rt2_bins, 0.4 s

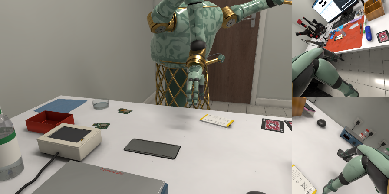R 422 -218 88, 23 -3 -97, 59 -79 16, 80, tips 13 -7 104, 18 86 105, 3 86 105. L 425 278 258, 0 0 -100, -100 0 0, 81, tips 13 10 103, 18 -89 104, 3 -89 105. Camera 997 -639 350, -87 36 -33, 40 92 -5

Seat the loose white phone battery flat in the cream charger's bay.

0 135 166 106 132 168 99 3 128 128 128 128 128 128 128 128 128 128 128 128 128 128 128 0 128 128 128 128 128 128 128 128 128
